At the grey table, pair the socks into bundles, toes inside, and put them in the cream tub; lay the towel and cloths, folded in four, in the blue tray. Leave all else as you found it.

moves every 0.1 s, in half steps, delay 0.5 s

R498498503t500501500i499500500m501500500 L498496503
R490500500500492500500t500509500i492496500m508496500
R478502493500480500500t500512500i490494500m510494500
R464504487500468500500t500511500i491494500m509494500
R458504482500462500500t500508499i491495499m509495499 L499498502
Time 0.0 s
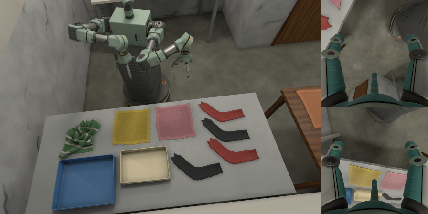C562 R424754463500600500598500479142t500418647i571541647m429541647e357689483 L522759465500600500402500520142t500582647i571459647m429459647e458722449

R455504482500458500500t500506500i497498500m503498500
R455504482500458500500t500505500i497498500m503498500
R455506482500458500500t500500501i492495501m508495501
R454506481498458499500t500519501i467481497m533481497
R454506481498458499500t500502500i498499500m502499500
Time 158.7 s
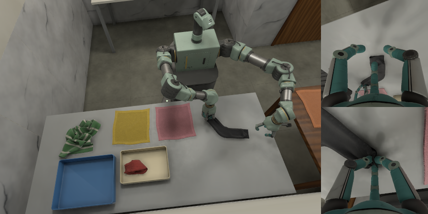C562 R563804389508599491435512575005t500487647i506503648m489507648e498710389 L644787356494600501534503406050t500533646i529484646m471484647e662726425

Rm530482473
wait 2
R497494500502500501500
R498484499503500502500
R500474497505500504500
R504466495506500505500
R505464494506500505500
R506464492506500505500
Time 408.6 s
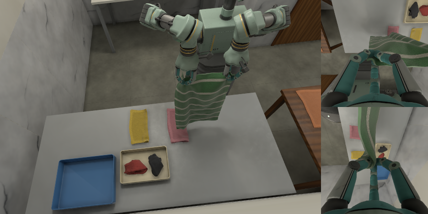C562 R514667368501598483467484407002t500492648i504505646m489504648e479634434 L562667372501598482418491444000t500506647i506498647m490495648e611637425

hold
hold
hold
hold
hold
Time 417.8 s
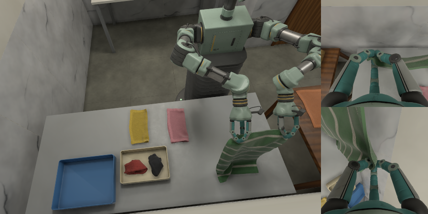C562 R574705315507559420455430444002t500492648i498506644m489504649e510657399 L623705320507559420417459463000t500506647i506498647m491495648e674668412

hold
hold
hold
hold
hold
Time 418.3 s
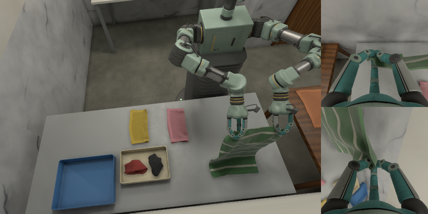C562 R574710320507562422455432442002t500492648i498506644m489504649e509657399 L623711325507562422417460461000t500506647i506498647m491495648e675670412

R498496503 L498496503
R495496503 L496494502
hold
L496496502
hold
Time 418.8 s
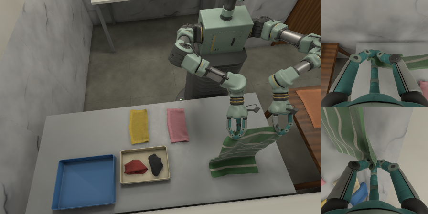C562 R574711320507562422455432442002t500492648i498506644m489504649e509657399 L623711325507562422417460461000t500506647i506498647m491495648e675670412

hold
hold
hold
hold
hold
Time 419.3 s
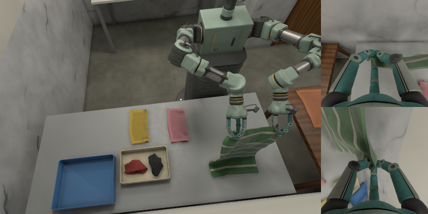C562 R573710320507562422455432442002t500492648i498506644m489504649e508657399 L622710325507562422417460461000t500506647i506498647m491495648e675669412

hold
hold
hold
hold
hold
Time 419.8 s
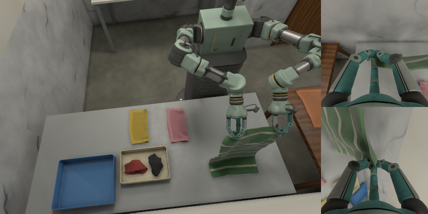C562 R573710320507562422455432442002t500492648i498506644m489504649e508657399 L622711325507562422417460461000t500506647i506498647m491495648e675670412

hold
hold
R501500506 L498498506
R498514522502498501500 L497512520
R496530538505498504500 L495528539504500501500
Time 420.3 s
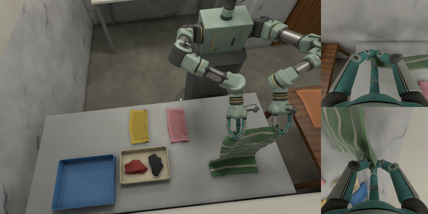C562 R573710320507562422455432442002t500492648i498506644m489504649e508657399 L622711325507562422417460461000t500506647i506498647m491495648e675670412

R493542551505496507500 L495542552507500501500
R494548559507496508500 L494548559507500501500
R493550561508494506500 L494550562507500501500
R493550561508494506500 L494552562507500501500
R493550561508494506500 L493550561509500502500
R493550561508494506500 L493550561510500500500
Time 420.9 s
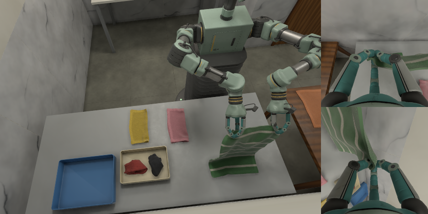C562 R573714324507563423457432441002t500492648i498506644m489504649e507657399 L622714329507563423417461461000t500506647i506498647m491495648e676670413

R493550561508494506500 L494550559510500500500
R493550561508496506500 L496550560
R494552559508496506500 L494550559507500501500
R494552559508496506500 L494550559507500501500
R494552559508494506500 L494552559509500502500
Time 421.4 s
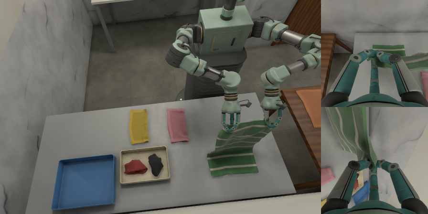C562 R572725336507567426463433436002t500492648i498506644m488504649e505658399 L620725340506567426417462459000t500506647i506498647m491495648e679673413

R494550559508494506500 L494552559510500500500
R493550558507494508500 L493550558510500500500
R494550556507494508500 L493550558510500500500
R494550556509494507500 L493550558509500502500
R495552557511494506500 L495550557510500500500
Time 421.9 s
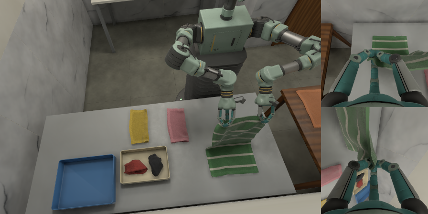C562 R571735347507571430467435431002t500492648i498506644m488504649e505660398 L620735351506571430417464457000t500506647i506498647m491495648e681676413

R494552559513494506500 L495552557512500501500
R494554559513492506500 L493554558513500500500
R493554558513492506500 L493554558514500501500
R493554558512492507500 L493554558514500501500
R493554558511494506500 L495554557513500503500
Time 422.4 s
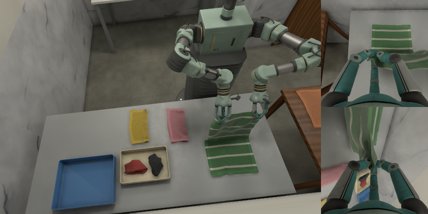C562 R570746358506575434473438426002t500492648i498506644m488504649e507663397 L619746362506575434417467455000t500506647i506498647m491495648e681681412

R494554559512494507500 L494554559512500501500
R495554557513494506500 L494554559512500501500e492532491
R495554557513492506500 L493552558513500500500
R494554556513492506500i483483483 L494552556514500501500
R492552555512492504500 L495552555514500501500
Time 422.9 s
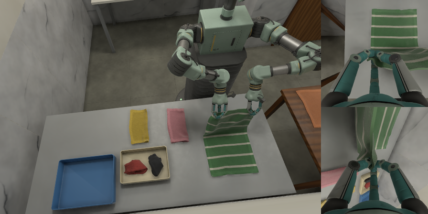C562 R568757369506581441480443420002t500492648i498506644m488504649e509668394 L617757373505581441418470452000t500506647i506498647m491495648e680687411

R493550553511492506500 L493550553512500501500
R493548553511492506500 L493550553512500501500
R495548552512492507500 L495548552512500501500e491532493
R496546550513494506500 L496546550514500501500e488522493
R496544548513494506500 L496542548514500501500e487518494
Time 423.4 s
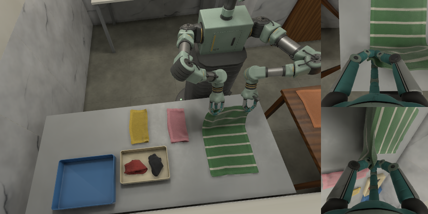C562 R568768380505586449486450415002t500492648i497506644m488504649e512675392 L617768384505586449418474449000t500506647i506498647m491495648e679693409

R496542548513494506500 L494540546514500501500e488524496
R495538545513492506500 L494538546514500501500e492526497
R495536545515492504500 L495536545514502501500
R495536542515492504500 L495536542514502501500
R495534542515492504500 L496536540514500501500
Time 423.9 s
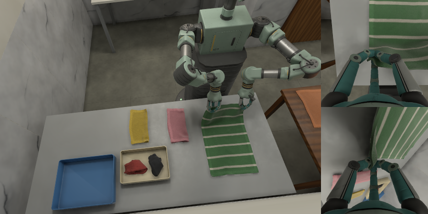C562 R567778390504590456492456410002t500492648i497506644m488504649e516682390 L616778394504590456418478447000t500506647i506498647m491495648e676699408

R495534539515494504500 L496534540514500501500
R495532539516494502500 L496532540516500502500
R496532538516494502500 L496530538516500502500
R496530538516492502500 L496530538516500502500
R496528538515492504500 L497528536514500501500
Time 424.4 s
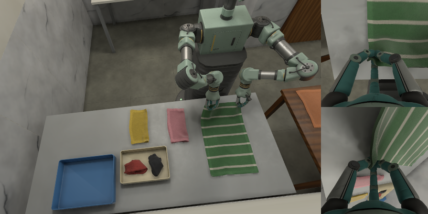C562 R566786398503594465498465406002t500492648i497506643m488504648e517688388 L615786402503594465418482446000t500506647i506498647m491495648e675704407

R496528535515492504500 L497528536514500501500
R497526533515494504500 L496526535514500501500
R497526533516494502500 L497524533517500501500
R496524530516494502500 L495524532517500501500
R496520530516494502500 L496520528514500501500
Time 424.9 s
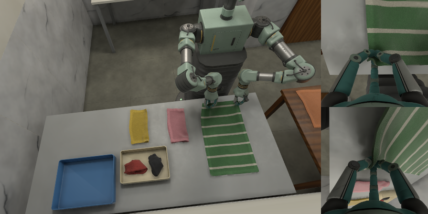C562 R565792405503597475503475403002t500491648i497506643m488503648e517694388 L614793410502597475418487444000t500506647i506498647m491495648e676710408

R497514523 L495514522512500501500
hold
hold
hold
hold
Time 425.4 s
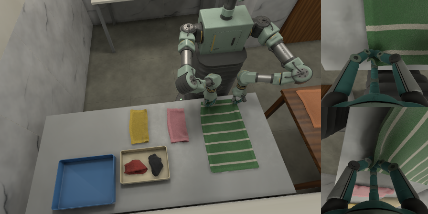C562 R565798412501599486508486401002t500491648i497506643m488503648e518699388 L613798416501599486418493443000t500506647i506498647m490495648e676715409

R499498502
hold
L500500503
R497500500 L502500501
hold
hold
R499498502500498500500 L499498502
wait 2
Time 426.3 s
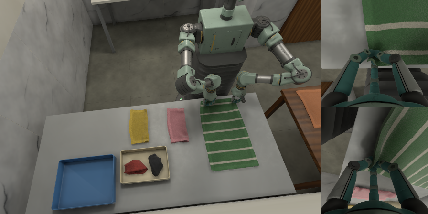C562 R564799413501599488509488401002t500491648i497506643m488503648e517700388 L613799418501599488418494443000t500506647i506498647m490495648e676716410

hold
Rt500522486i486488486m529487479 Lt500482488i477512481m526515480
R500498503t500505493i502497496m513496490 Lt500498495i493503491m510506491
Rt500486497i520508502m494507497 Lt500517500i513492499m491495498
Rt500479499i527512504m486512499 Lt500523500i519487500m484490499
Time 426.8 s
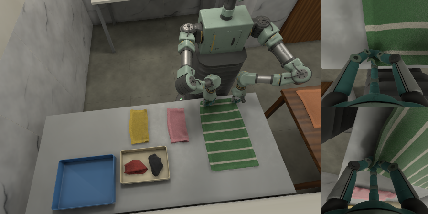C562 R564799413501599488509488401002t500491648i497506643m488503648e517700388 L613799417501599488418494443000t500506647i506498647m490495648e676716410

Rt500478500i530513505m483514500 Lt500524501i522485502m482489500
Rt500488501i517505503m488508501 Lt500512500i513491501m488493501
Rt500497500i507500501m496503500 Lt500503500i505497500m495497500
hold
L499498504
hold
R499498504
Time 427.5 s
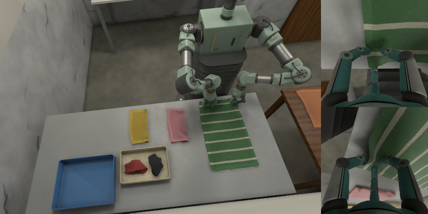C562 R564799413501599488509488401042t500470646i523517646m476514646e517700388 L613799417501599488418494443041t500530646i524486646m476486646e676716410

hold
hold
hold
hold
hold
L499498504
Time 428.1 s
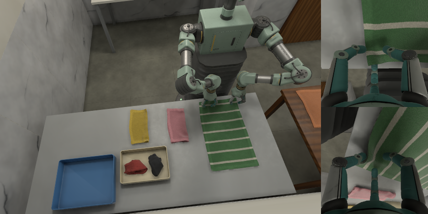C562 R564799413501599488509488401045t500470646i526516647m474516646e517700388 L613799418501599488418494443045t500530646i527484646m473485646e676717410

hold
R498496503500502500500t500497500i502501500m497501500 L499496504t500503500i502499500m498499500
R498492503500506500500 L499492502
R499484502501508498500t500498500 L500484500500498500500
R497476500501510498500 L502476501
R497468500503510500500 L502466501503496500500
R497460500503510500500 L503458502
R497452500503510500500 L504450501
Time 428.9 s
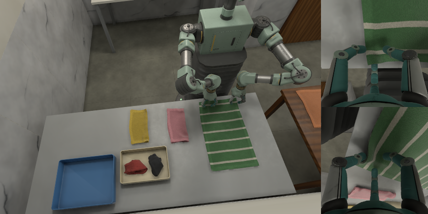C562 R564799413501599488508488401049t500467646i528516647m472516646e517700388 L613799418501599488418494443049t500533646i528484646m472484646e676717410

R496446502503510500500 L504446501503498500500
R494440501503510500500 L504440501502498501500
R494436501503510500500 L504438501504498501500
R496446499501508498500 L504446501
R497464500 L503464502
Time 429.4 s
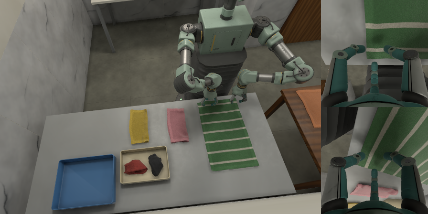C562 R564793413501599490502490401050t500467646i528517647m471517646e515695388 L614793418501599489419494441050t500533646i528483646m472484646e677712409

L502480501500498500500
hold
hold
hold
hold
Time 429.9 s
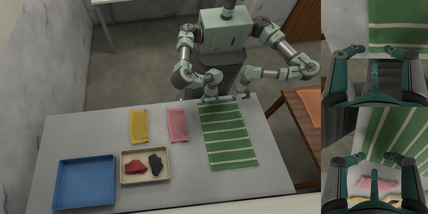C562 R563783413501600491496491400050t500467646i528517647m471517646e511687389 L615783418500600491420495440050t500533646i528483646m472484646e680705410

R496492489500516500500t500493500i506503500m494503500 L503494490500498500500t500507500i506497500m494496500e506486502
R491486475503532500500 L507488475502494501500e514484508
R487484462504544498500 L511484463503492500500e515480510
R486484456504550498500 L511484460504490501500e518486512
R486484456502550497500 L511484457504490501500i501499500e517486511
R486486456501552498500 L512486459504490501500e515484510
